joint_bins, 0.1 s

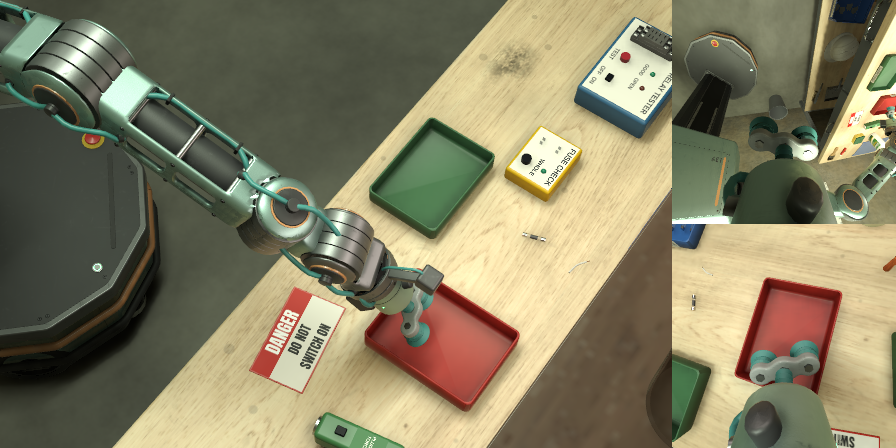R joints 114 35 -15 48 -14 -31 168, 693 -660 955, 51 -14 -85, -27 -96 0, 40. L joints 143 13 61 94 37 -57 43, 470 -19 1196, -11 -36 -92, 49 -83 27, 40. Torso joints 662. Camera 530 -1222 2211, 5 49 -87, 99 -13 -1

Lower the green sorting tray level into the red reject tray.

127 127 129 129 129 130 128 255 128 128 128 128 128 128 128 255 128
